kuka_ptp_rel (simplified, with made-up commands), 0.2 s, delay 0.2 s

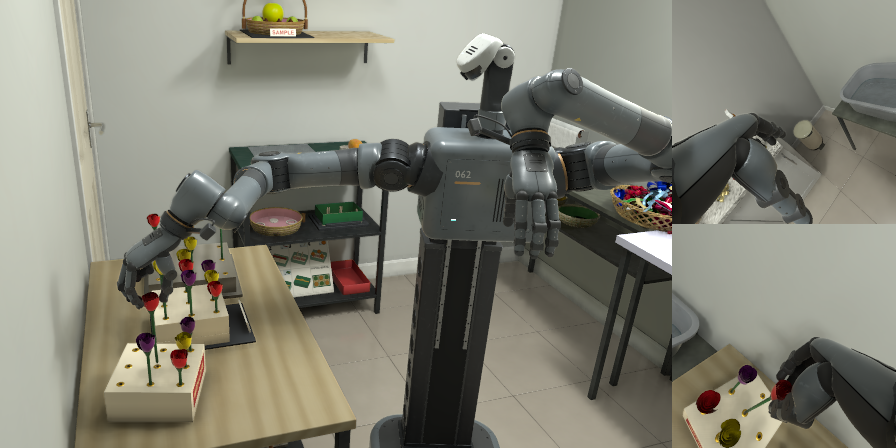R joints -20 81 24 96 50 -78 64, 440 -702 232, 0 -1 -100, 41 -91 1, 28, tips 17 23 123, 25 68 125, 6 68 125, -14 43 57. L joints 103 42 -57 87 -107 98 -115, 526 -53 430, 0 0 -100, -100 0 0, 96, tips 17 13 122, 29 -106 123, 6 -107 125, -18 -107 121. Torso joints 673. Base. Camera 1461 -362 828, -92 1 -39, -1 100 4

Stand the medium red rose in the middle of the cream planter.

R: PTP_REL {A1 0.23, A2 -0.19, A3 -0.89, A4 -0.17, A5 -0.35, A6 0.59, A7 0.31}
R: GRIP(13.8)
